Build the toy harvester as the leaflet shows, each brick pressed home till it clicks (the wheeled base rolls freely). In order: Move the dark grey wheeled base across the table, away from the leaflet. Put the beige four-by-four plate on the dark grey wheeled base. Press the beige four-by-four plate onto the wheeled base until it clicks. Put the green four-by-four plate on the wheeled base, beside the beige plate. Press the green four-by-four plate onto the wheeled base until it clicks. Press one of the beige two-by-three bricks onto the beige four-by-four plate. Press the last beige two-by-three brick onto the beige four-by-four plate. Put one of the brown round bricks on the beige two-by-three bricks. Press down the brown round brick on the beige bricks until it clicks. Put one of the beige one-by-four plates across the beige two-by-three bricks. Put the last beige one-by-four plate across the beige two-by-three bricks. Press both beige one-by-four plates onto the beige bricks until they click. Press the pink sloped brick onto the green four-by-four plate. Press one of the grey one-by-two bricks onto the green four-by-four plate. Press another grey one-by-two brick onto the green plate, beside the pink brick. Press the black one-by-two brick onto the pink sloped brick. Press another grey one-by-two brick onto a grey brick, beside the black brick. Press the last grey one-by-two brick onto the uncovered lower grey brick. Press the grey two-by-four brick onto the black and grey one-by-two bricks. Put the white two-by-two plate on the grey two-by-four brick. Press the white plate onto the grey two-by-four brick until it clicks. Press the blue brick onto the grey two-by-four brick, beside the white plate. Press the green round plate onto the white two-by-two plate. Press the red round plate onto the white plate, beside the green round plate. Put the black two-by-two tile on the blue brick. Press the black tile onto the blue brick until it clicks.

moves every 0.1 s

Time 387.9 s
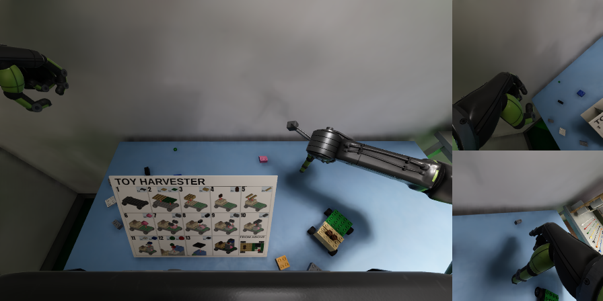C554 R575635337501600501577499564069t515489623i515602625m506543574r490540566l478539560e617575275 L408561325501600500483500402012t517472606i517434607m506456574r490460566l479461559e365553249 E500554

R490503504500487500500t500516501i500488501
R486505506500479500500t500513500
R484505508500472500500t500511500i500492499
R483505508500468500500t500506500i500490500
R484505508501467501500t500506500i500497500
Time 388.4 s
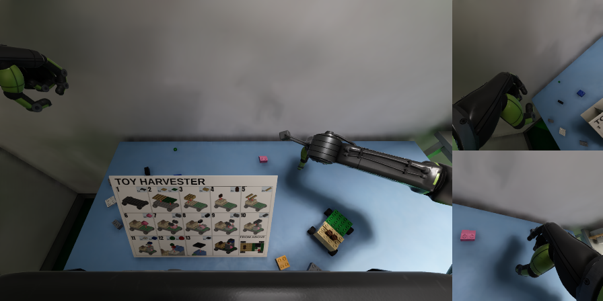C554 R568638341501600501544499590041t515508624i515585626m506543574r490540566l478539560e618575273 L408561325501600500483500402012t517472606i517434607m506456574r490460566l479461559e366553249 E500554

R486505507501467501500t500504500i500496500e506491495
R486504507500467500500t500505500i500496500l501500499
R487503507500467500500t500502500i500498500l501500500
R487504507500467501500t500505500i500495500l500500499
R487504506500467501500t500499500i500501500l500501500
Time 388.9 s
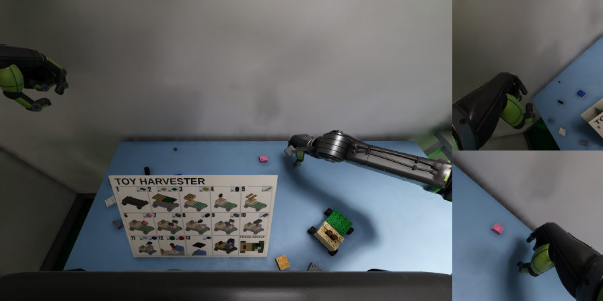C554 R560641345500600501484499599033t515514624i515580626m506543574r490540566l479539560e620571272 L408561325501600500483500402012t517472606i517434607m506456574r490460566l479461559e366553250 E500554

R487504506500467501500l500501500
R487504506500467501500
R487503506500467501500e492485519
R488503506501468500500l500499500e489485522
R489502507501470500500e488496518
